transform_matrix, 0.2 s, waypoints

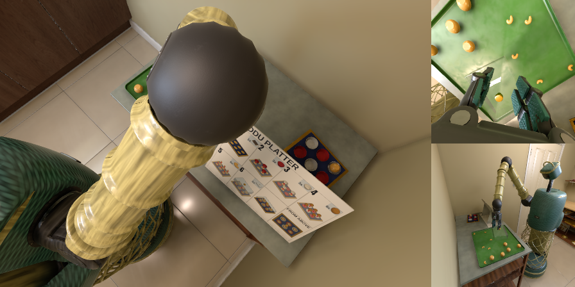R 632 -214 157, 1 0 -100, 25 -97 0, 48. Base. Camera 225 -447 930, 27 8 -96, 42 -91 4
matrix: 0.967 0.255 0.007 0.632 0.255 -0.967 -0.003 -0.214 0.006 0.004 -1.000 0.157; gripper: 0.048
base: 0.000 0.000 0.000

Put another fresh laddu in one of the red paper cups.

matrix: 0.950 0.312 0.011 0.636 0.312 -0.950 0.007 -0.161 0.013 -0.003 -1.000 0.150
